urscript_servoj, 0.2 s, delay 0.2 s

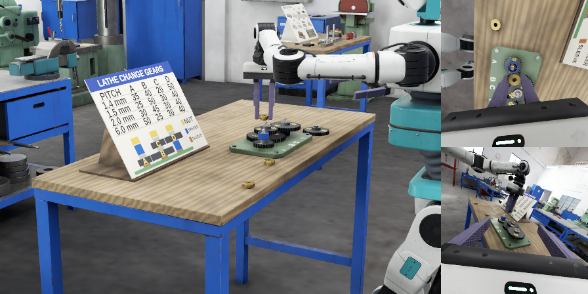R joints -13 6 35 137 96 -84 117, 366 -179 1035, 56 82 -7, 81 -54 22, 128. L joints 87 22 -76 78 -96 102 164, 528 108 974, 0 0 -100, 94 33 0, 31. Torso joints 360. Base. Camera -395 2007 1441, 48 -84 -26, -87 -50 0
servoj([-0.2252, 0.1108, 0.6188, 2.3881, 1.6805, -1.4690, 2.0399]) # right
rq_move(0) # right
servoj([1.5119, 0.3792, -1.3195, 1.3622, -1.6740, 1.7850, 2.8698]) # left
rq_move(193) # left
set_torso([0.360])
set_base([0.000, 0.000, 0.0000])

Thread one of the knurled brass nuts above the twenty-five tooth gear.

servoj([-0.2248, 0.1114, 0.6194, 2.3873, 1.6818, -1.4695, 2.0394]) # right
servoj([1.5153, 0.3550, -1.3204, 1.3380, -1.6754, 1.7854, 2.8847]) # left
rq_move(212) # left
set_base([0.000, 0.000, 0.0001])
